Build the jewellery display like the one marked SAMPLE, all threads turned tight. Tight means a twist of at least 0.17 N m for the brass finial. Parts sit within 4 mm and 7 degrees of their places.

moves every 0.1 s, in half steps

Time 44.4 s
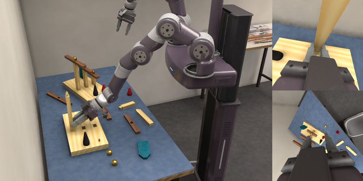C528 R475620663471594517592532478048e535517629 L416691530420553473468499595025e502605537

L502508499
L504508498
L502508499
L502508499
L502508499
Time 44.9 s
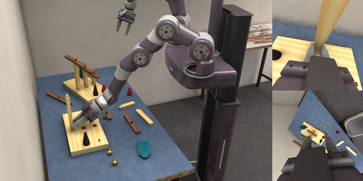C528 R475620663471594517592532478048e535517629 L416694530420553473467499595025e502607537

L502506499
L504508498
hold
hold
L499500498500500500500
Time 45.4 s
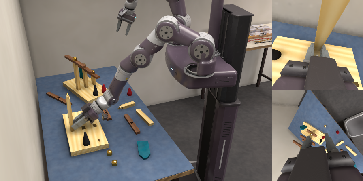C528 R475620663471594517592532478048e535517629 L416694530419552472467500595025e502608537

hold
hold
hold
L502498499
hold
hold
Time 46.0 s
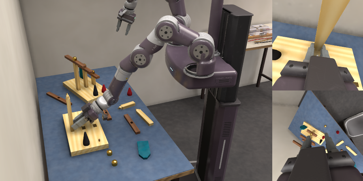C528 R475620663471594517592532478048e535517629 L416694530419552472467500595025e502608537

hold
L502498499500500500531
hold
hold
hold
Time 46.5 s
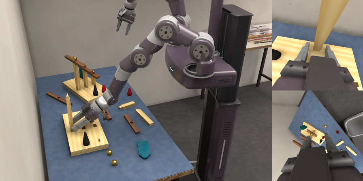C528 R475620663471594517592532478048e535517629 L416694530419552472467500595056e502608538

hold
L509500500
L515498504502500499500
L526488512504500498500
L532478525508500498500
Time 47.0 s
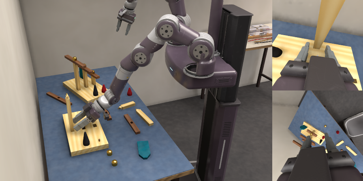C528 R475620663471594517592532478048e535517629 L419694532420553473468499595056e503606538

L535474546518500496500
L533472566527500492500
L527476585538498487500
L520480599545496483500
L520486608550496479500
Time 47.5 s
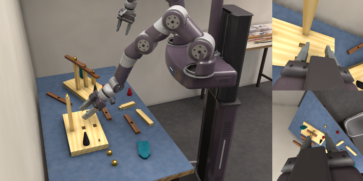C528 R475620663471594517592532478048e535517629 L426688550425565488465477591056e507593544

L523490611549496477500
L532496611547494473500
L541498611545492470500
L548502608544490466500
L554504605540490463500
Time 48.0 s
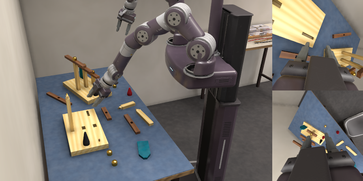C528 R475620663471594517592532478048e535517629 L435687579443581514450453573056e507586551

L563508601535488461500
L568508598531488459500
L575508593528486456500
L581506588524486453500
L588504580519486451500
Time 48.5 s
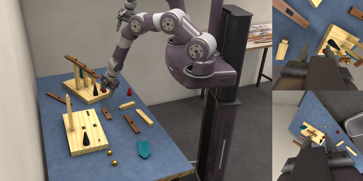C528 R475620663471594517592533478048e535517629 L453689604473591531426460553056e500579565

L594500573515484451500
L599498564508484452500
L595496557502484453500
L580498544501486460500
L564502532499490470500
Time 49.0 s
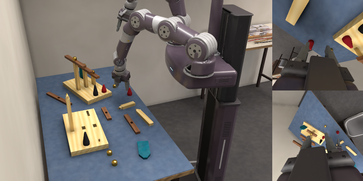C528 R475620663471594517592533478048e535517629 L477690620506593535408491539056e502578574

L543506522500494480500
L524508513501498488500
L511508506
L504504503
L503500501500500500500
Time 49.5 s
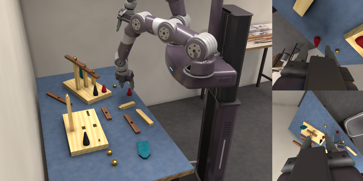C528 R475620663471594517592532478048e535517629 L483692624514592535407500537056e503582577

hold
hold
hold
hold
L505510502
L509522509
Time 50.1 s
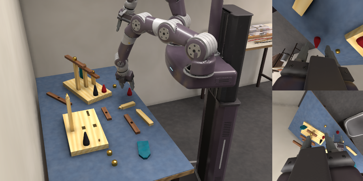C528 R475620663471594517592532478048e535517629 L483693625515593535407501537056e503583577

L511536515501500502500
L513544518
L513546518
L510538517
L507524510
